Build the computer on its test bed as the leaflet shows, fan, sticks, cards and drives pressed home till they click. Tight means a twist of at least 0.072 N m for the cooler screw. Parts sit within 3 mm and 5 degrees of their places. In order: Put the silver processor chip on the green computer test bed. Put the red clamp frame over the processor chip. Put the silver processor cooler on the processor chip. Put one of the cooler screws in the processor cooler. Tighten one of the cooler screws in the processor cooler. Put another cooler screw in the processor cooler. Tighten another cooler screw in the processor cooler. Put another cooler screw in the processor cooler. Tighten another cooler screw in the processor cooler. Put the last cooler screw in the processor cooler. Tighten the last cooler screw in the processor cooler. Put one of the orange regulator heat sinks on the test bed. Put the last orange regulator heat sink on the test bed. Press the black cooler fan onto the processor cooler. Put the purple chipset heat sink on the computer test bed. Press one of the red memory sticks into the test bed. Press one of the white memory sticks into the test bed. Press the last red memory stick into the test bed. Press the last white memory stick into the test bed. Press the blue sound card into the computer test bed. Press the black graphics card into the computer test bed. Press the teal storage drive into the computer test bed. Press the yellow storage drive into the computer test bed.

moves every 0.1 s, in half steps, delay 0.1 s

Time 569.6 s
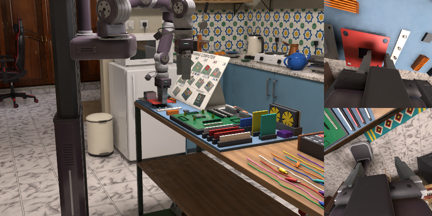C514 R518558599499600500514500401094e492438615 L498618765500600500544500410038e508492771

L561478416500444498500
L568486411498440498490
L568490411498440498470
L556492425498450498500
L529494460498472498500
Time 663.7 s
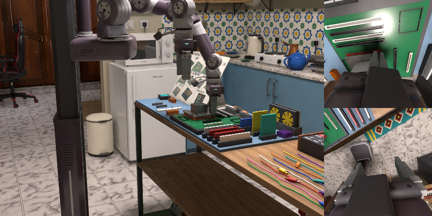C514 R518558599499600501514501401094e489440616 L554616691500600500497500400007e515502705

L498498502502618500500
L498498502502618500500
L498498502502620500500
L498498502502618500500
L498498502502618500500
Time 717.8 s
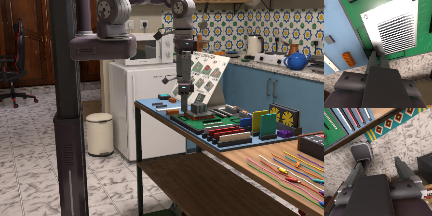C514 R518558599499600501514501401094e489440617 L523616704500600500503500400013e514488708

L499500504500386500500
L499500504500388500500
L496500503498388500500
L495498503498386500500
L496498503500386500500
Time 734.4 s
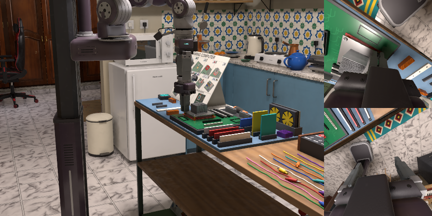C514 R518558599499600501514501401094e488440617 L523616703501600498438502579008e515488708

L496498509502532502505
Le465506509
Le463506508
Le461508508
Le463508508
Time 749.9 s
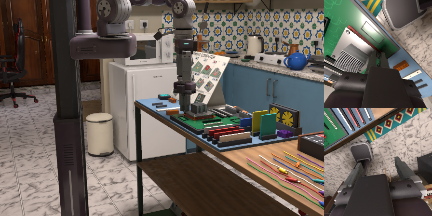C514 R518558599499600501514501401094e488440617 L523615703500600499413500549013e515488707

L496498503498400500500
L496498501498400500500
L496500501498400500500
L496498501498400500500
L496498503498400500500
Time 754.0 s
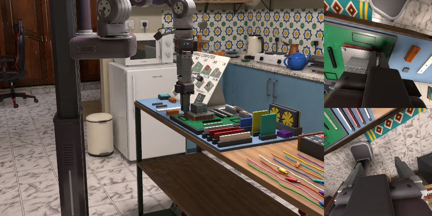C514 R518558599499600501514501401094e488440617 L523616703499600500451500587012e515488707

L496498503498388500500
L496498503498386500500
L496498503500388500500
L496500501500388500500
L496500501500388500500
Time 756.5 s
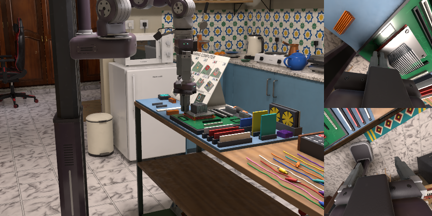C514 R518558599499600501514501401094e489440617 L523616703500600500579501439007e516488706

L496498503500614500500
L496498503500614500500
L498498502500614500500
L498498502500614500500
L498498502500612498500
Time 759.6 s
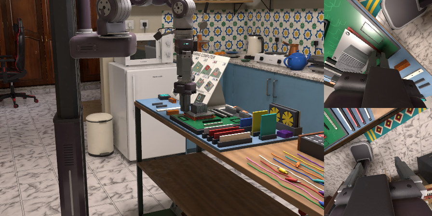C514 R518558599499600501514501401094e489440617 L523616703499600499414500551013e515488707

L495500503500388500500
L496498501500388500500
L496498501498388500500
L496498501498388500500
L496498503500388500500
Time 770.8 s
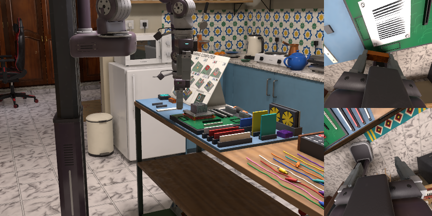C514 R518558599499600501514501401094e487442618 L518610699500600501502501400059e507483705

L511516453498446500500
L508528468498462500500
L505522483500478498500
hold
hold
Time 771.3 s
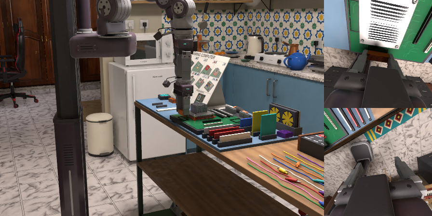C514 R518558599499600501514501401094e487441618 L520615689500600500539500408059e506489698

hold
L497500505
L497504507
L499512504
L498520502
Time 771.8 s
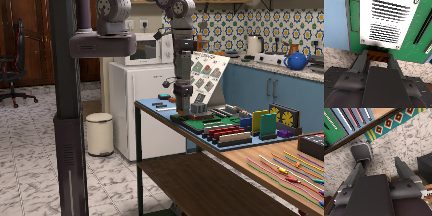C514 R518558599499600501514501401094e487441618 L520615690500600500539500408059e506489698

L498516502
L498508502
L500502500
L502500500
L502500500
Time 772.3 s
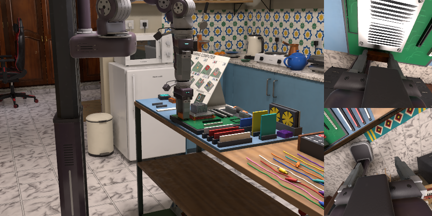C514 R518558599499600501514501401094e487441618 L520619690500600501539501408059e506493698

L502502500
L498504502
L496504503
hold
hold
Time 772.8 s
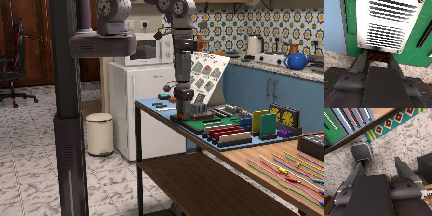C514 R518558599499600501514501401094e487441618 L521620690500600500539500408059e506494698

L496500501498500500511
hold
hold
hold
hold
hold
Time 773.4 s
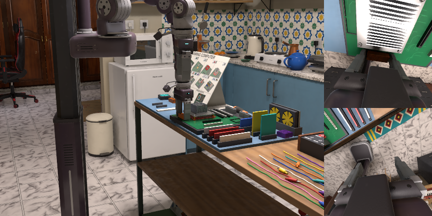C514 R518558599499600501514501401094e487441618 L520620690500600500539500408070e507494698

Re491508506 L498480502
L495460507
L485456526
L475462550502500500508
L466478574
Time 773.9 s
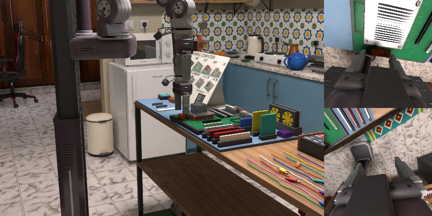C514 R518558599499600501514501401094e485442619 L519612693500600500539500408070e506487699

Re502502500 L461490590e495484564
L461498598e495494575
Re498500500 L463500601e506496578
L468500602
L472500602
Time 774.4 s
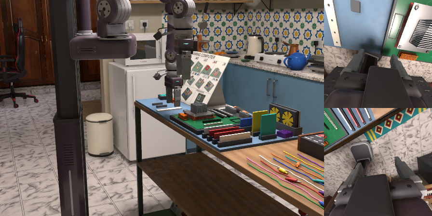C514 R518558599499600501514501401094e486442619 L509610717500600500539500408078e507483716

L472500604
L478500604
L483500606
L485502607
L491500606
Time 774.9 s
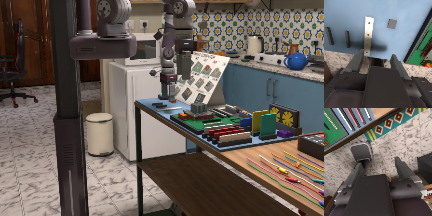C514 R518558599499600501514501401094e486443619 L504611745500600499539499408078e506483743

L495500607
L501500606
Re498500500 L503500607e480504582
L509498606
L513500605
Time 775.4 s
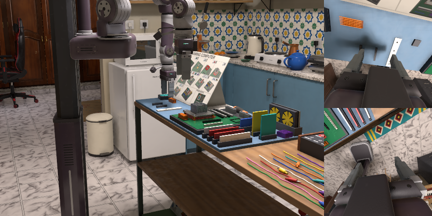C514 R518558599499600501514501401094e485443619 L504611773500600499539500408078e499483768

L517500605
L518498600
L517498586
L515498564
L507498535
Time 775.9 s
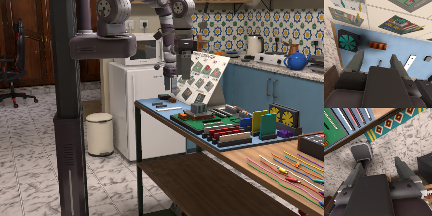C514 R518558599499600501514501401094e485443619 L509611797500600499539499408078e493487782

L502498512
hold
hold
hold
L498498500
hold
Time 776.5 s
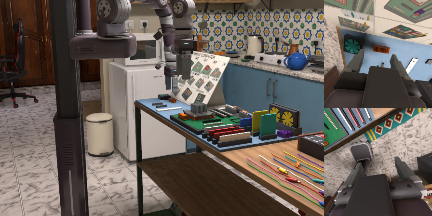C514 R518558599499600500514501401094e485443619 L510611800500600500539500408078e493488784

L500498498
hold
hold
hold
L500518490
L503536483
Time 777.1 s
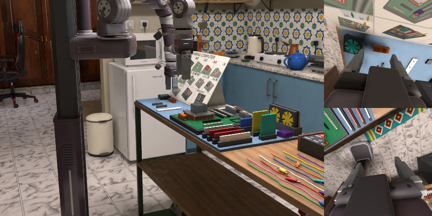C514 R518558599499600500514501401094e485443619 L510611800500600500539500408078e493488784

L503544483
L502542487
L501538494
L500532498
L498520498
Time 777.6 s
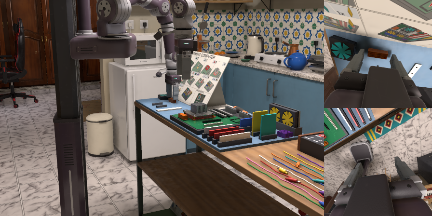C514 R518558599499600500514501401094e485443619 L511622797500600500539500408078e495498783

L498506498
hold
L498498500502500500494
L498498498
hold
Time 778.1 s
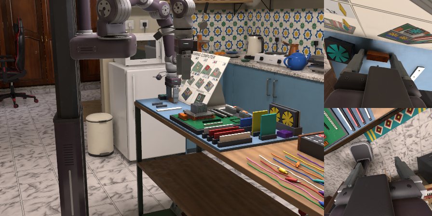C514 R518558599499600500514501401094e485443619 L511625797500600500539500408075e495501783

L498498500500500500494
L498498500
L498498498500500500494
hold
L500498498500500500494
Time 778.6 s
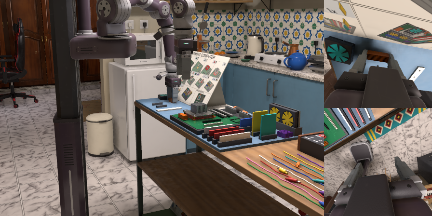C514 R518558599499600500514501401094e485443619 L511625797500600500539500408060e495500783

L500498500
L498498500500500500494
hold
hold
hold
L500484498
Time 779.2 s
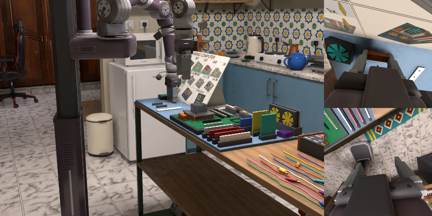C514 R518558599499600500514501401094e485443619 L511625797500600500539500408059e495500783

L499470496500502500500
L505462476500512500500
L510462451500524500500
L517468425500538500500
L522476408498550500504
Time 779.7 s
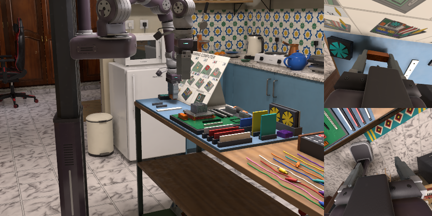C514 R518558599499600500514500401094e485443619 L512618792500600501531501405060e497493779

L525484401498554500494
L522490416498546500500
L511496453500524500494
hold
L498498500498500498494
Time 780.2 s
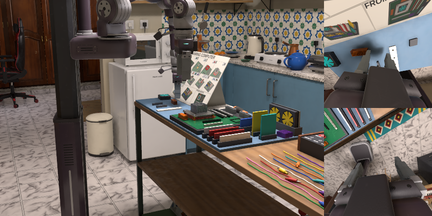C514 R518558599499600500514501401094e485443619 L517614771500600501493501400043e505488765

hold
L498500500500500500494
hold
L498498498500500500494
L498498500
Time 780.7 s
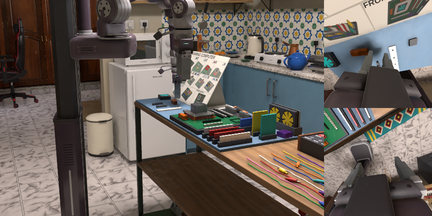C514 R518558599499600500514501401094e485443619 L517614772500600500492500400031e505488765

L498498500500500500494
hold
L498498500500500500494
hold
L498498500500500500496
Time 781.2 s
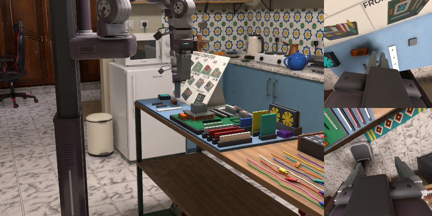C514 R518558599499600500514501401094e485443619 L517614772500600500493500400013e505488765

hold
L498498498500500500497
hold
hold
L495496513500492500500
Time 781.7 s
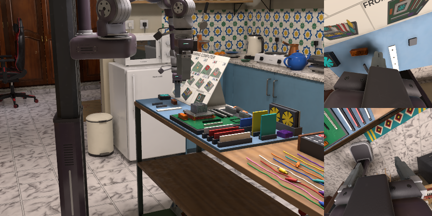C514 R518558599499600500514501401094e485443619 L517614771500600500492500400001e505488765

L490494533500482498540
L486490550500474498540
L483488557500470500540
L482488555500470500540
L484490550500474500535
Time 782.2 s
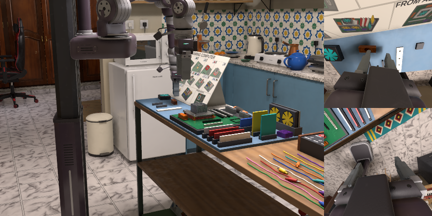C514 R518558599499600501514501401094e485443619 L515613781500600500510500400043e501487772

L489492535500482500500
hold
L496498501
hold
hold
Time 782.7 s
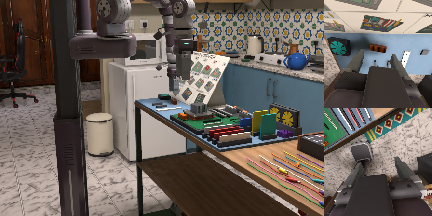C514 R518558599499600500514501401094e485443619 L513611788500600500523499403078e498486777

hold
L500518500
L502538500
L500546498
L500542500
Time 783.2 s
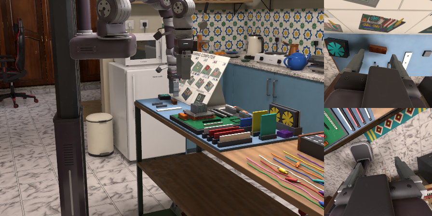C514 R518558599499600501514501401094e485443619 L513616788500600500523499403078e498490777

L500538500502500500500
L498530500
L498518498
hold
hold
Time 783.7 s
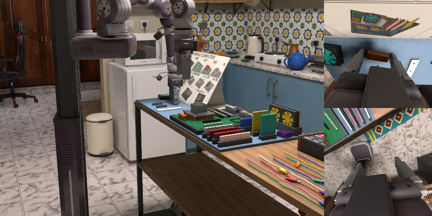C514 R518558599499600500514501401094e485443619 L513625788500600500523500403078e499499777

L498498498500500500494
hold
L498498500500500500494
hold
L498498500500500500494
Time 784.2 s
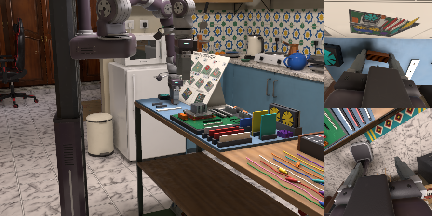C514 R518558599499600500514501401094e485443619 L513625788500600500523500403066e499499777

hold
L500498498500500500494
hold
L498498500500500500494
L498498500
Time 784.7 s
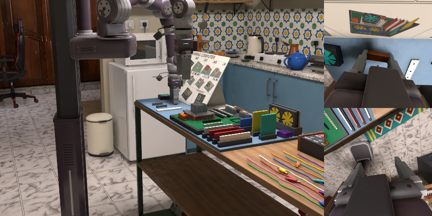C514 R518558599499600500514501401094e485443619 L513625788500600500523500403059e499499777

hold
hold
L498484498
L499470494500502500500
L505462474500512500500
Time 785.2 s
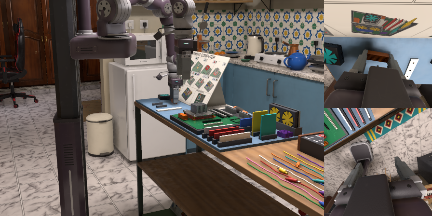C514 R518558599499600500514501401094e485443619 L513623788500600500523500403059e499498777

L510460451500526500500
L517466425500540500500
L524476405500550500500
L526484399498554500500
L526486397498556500500
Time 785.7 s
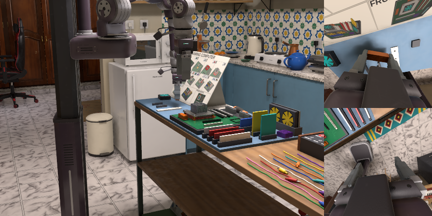C514 R518558599499600500514500401094e485443619 L518615770500600501490501400059e504489766

L524488397498554500500
L524488397500554500500
L524488397500556498500
L524486397500556498500
L524488397498554500500
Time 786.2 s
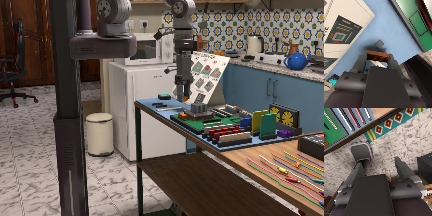C514 R518558599499600500514500401094e485443619 L525612743500600501443501418059e512485744

L524488399498554500500
L524494399500554500500
L526500405500552500500
L516516429498538500500
L509528455498524500500
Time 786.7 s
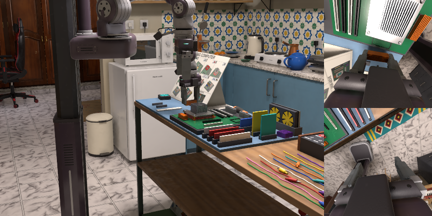C514 R518558599499600500514501401094e485443619 L531611718500600501411500454059e513485722

L504520481
L499506496498504498500
hold
hold
L498506500
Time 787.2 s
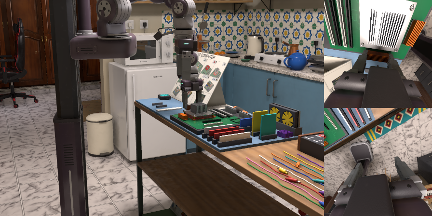C514 R518558599499600501514501401094e485443619 L532614714500600500408500461059e514489718

L498512500
L498514500
L496514501
L496512501
L498508502
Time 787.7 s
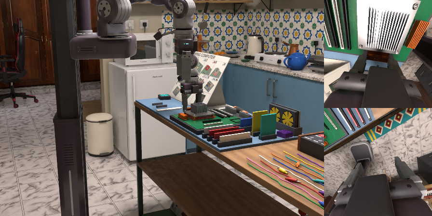C514 R518558599499600501514501401094e485443619 L532618713500600500408500461059e514492718

hold
L500500500
L502500500
L502502500
L502504502
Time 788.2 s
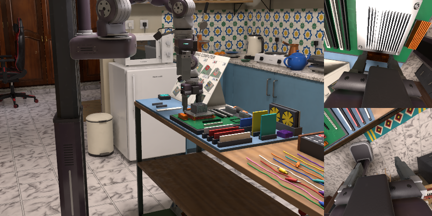C514 R518558599499600501514501401094e485443619 L532619713499600500408499461059e514493718

L500508502502500498500
hold
hold
hold
L500504502
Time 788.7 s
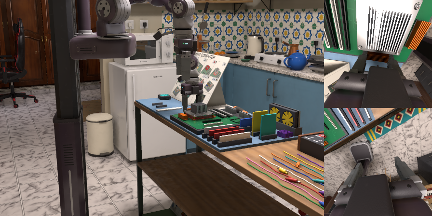C514 R518558599499600501514501401094e485443619 L532619713499600500408499461059e514493718

L501502504
L498500502
hold
L496496499
hold
